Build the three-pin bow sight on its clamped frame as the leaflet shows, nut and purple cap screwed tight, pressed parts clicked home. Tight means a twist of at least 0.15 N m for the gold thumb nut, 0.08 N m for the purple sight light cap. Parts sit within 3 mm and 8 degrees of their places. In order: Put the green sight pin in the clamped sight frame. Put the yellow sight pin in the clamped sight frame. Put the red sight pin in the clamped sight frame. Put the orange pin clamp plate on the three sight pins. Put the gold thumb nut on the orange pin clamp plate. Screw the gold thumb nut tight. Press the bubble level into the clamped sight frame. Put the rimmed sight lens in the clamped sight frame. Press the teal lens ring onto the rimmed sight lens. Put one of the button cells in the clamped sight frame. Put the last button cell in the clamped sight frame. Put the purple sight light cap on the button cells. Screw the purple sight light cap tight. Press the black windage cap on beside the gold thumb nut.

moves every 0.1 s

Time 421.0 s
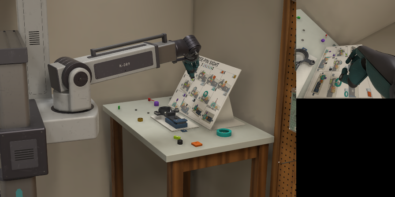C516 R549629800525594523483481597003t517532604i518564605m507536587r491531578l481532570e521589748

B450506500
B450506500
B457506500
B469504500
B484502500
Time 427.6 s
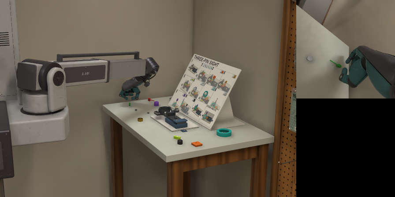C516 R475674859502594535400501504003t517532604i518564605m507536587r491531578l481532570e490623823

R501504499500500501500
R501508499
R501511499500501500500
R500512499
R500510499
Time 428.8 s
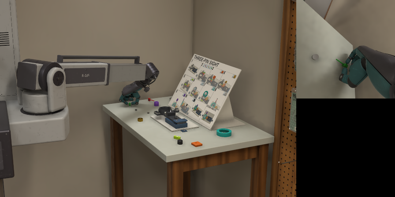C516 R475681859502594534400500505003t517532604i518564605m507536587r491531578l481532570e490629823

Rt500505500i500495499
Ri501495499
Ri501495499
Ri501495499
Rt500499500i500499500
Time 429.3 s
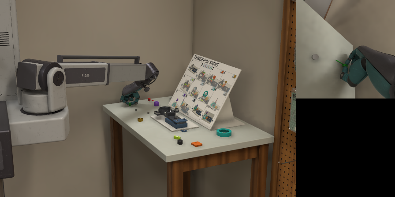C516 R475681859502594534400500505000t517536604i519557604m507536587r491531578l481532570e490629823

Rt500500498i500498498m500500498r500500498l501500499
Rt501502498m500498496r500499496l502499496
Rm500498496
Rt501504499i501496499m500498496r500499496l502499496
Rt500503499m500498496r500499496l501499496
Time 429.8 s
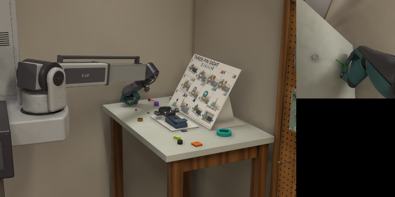C516 R475681859502594534400500505000t518537603i519556603m507534582r492530574l483531565e490629823

Ri501496498m500498496r500499496l501499496
Rt500504498m500499496r500499496l501500497
R501495499500501501500m500499496r500499496l501500497
R502487497500502501500m500499496r500499496
R507482492500508501500
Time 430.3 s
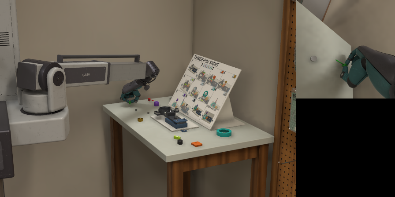C516 R475678859502594534400499506000t518538604i520556603m507532577r492529569l483530560e490627822

R512481484500517503500t500503498m500500497r500500497l500501499
R516483478501524504500
R518486476502527505500
R519489474503528505500m500501498r500500497
R520491474503529505500
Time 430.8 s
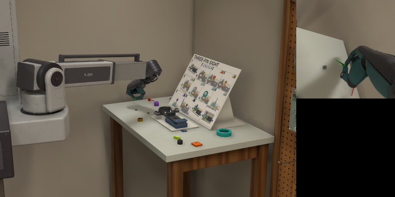C516 R484670848509594534412491547000t518538603i520556603m507532574r492529567l483531559e491621800

R519492474503529505500
R519492474503528505500
R520493474504528506500
R520493475504528506500
R520494474503529505500
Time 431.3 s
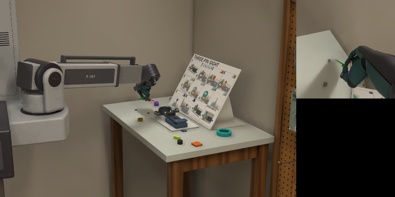C516 R496666833518593532456478587000t518538603i520556603m507533572r492529566l483531559e487621777

R519495474503529505500
R519495474503529505500
R520496475502528505500
R519496476500528504500
R519496476499529503500
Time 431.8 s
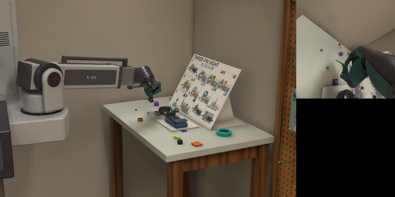C516 R506663819524594524509473596000t518538603i520556603m507533572r492529566l483531559e479619762

R519497476498530502500
R519497477497529501500
R518497478496529499500
R517498479495529497500
R517498480494529496500
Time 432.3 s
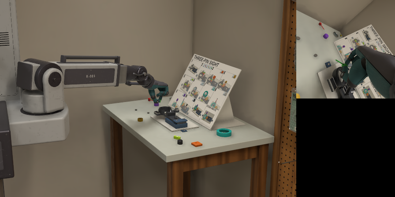C516 R515662806531595504558478578000t518538603i520556603m507533572r492529566l483531559e471617760

R518498480493529494500
R518499480493529492500
R518500481492528491500
R517501483492526490500
R514502485493522489500
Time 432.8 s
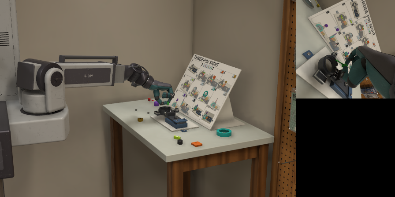C516 R524662795539589476586474544000t518538603i520556603m507533572r492529566l483531559e467618770

R510505489494516491500
R507508494496510495500
R504508497498505497500
hold
hold
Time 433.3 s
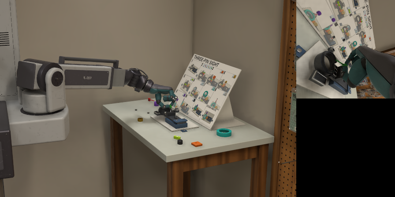C516 R526664792542585468589469534000t518538603i520556603m507533572r492529566l483531559e467624775

R501499499499500500500
hold
hold
hold
R502503500501502500500
R503507500502503500500
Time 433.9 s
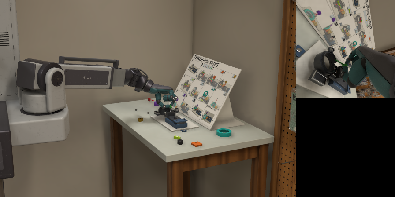C516 R526665792541585467589469533000t518538603i520556603m507533572r492529566l483531559e467624776

R503509500501503499500
R502510500501502499500
R501509500
R501507499
R501504499
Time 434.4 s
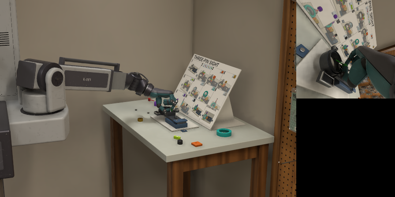C516 R527669792541585467590468529000t518538603i520556603m507533572r492529566l483531559e468629777

R501502499
R501501500501500501500
R501501500502499501500
R500501499504499502500
R500501498505499504500
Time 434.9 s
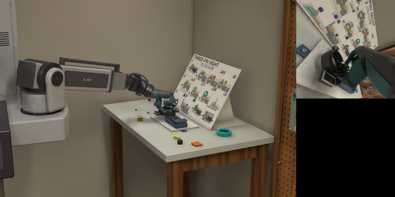C516 R527670792540587470590468529000t518538603i520556603m507533572r492529566l483531559e468629776

R501501499502500509500
R503501500499500514500
R504501500498500516500
R503501499498500516500
R503501500497500513500
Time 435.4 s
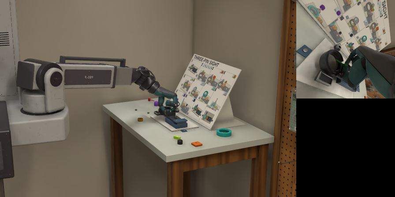C516 R527671792519593470595490529000t518538603i520556603m507533572r492529566l483531559e476622776

R502501500497500509500
hold
R501500499
hold
hold
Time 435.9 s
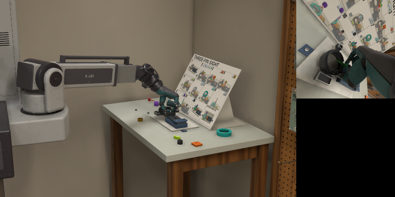C516 R527672792512594467596498529000t518538603i520556603m507533572r492529566l483531559e480620778

Rt500501500i500498499r500500499
Rt500500501i500501500r500500499l500500499
Rt500499500r499500500l500500499
Rr499500500l500500501
Rt500499499i500501500r500500501l500500501
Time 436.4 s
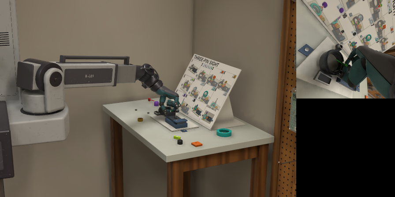C516 R527672792512594467596498529000t518537604i520558604m507533572r492529566l482531558e480620778

Rt500498500r501500500
Rt500496500i500503501
Rt500497500
Rt500499500i499503500m500501507r499500503l500500504
Rt500501500i499501500m500502510r499501506
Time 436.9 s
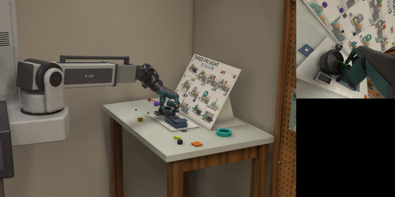C516 R527672792512594467596498529000t518533604i520561605m507533573r492529567l482531559e480620778

Rm500502511l500501508
R501498499m499502507l500501505
R501496499r500501503
R501495499m500501503r500501503l500501502
R501496500m500501502r500501503l500501502
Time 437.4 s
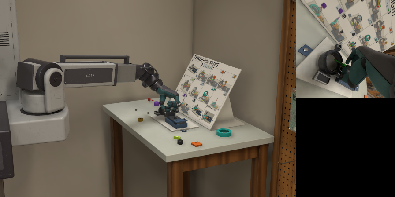C516 R527670792512594467596498529000t518534604i519562605m506536585r492530575l482532566e480619778

Rr500501503l500501505
Rl500500504
hold
hold
R501493501502499500500t500498500i500502500
R500486503506499499500
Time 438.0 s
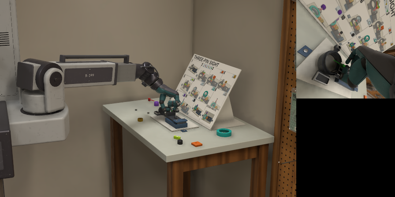C516 R527670792512594468596498530000t518534604i519562605m506536587r492531578l482532570e480618777

R499485509514498497500
R497488517521497495500
R496491523525496494500
R495493527527495494500
R495494534525495494500
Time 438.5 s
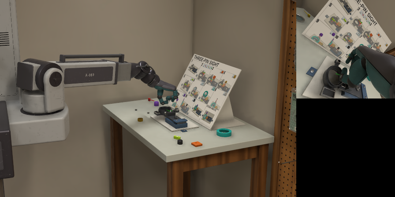C516 R525663802520598500593481531003t518532604i519563605m506536587r492531578l482532570e474617770

R494495541521495495500
R493496548514495498500
R493496553507496500500
R493495557503496501500
R493496556500496503500
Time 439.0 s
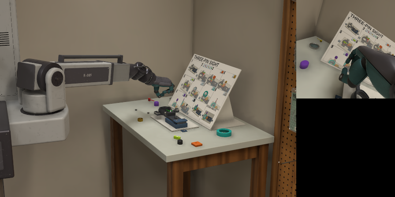C516 R521660832523593528589468533003t518532604i519563605m506536587r492531578l482532570e472619785

R494497549498497503500
R496497540498497502500
R497498527498498502500
R498499516499499502500
R499499508500499501500
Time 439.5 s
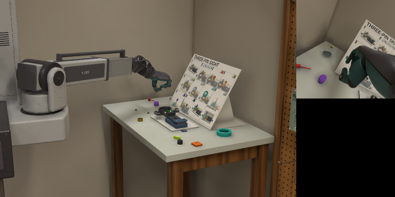C516 R519659850519595525589473537003t518532604i519563605m506536587r492531578l482532570e474617803

hold
hold
hold
hold
R500497494500495498500
R499492487500489496500
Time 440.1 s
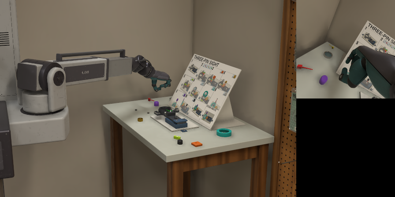C516 R518658851518595525587472540003t518532604i519563605m506536587r492531578l482532570e474616802

R498487479498482493500
R496484474497477492500
R496483473496477492500
R498485477496480494500
R499490484497485496500
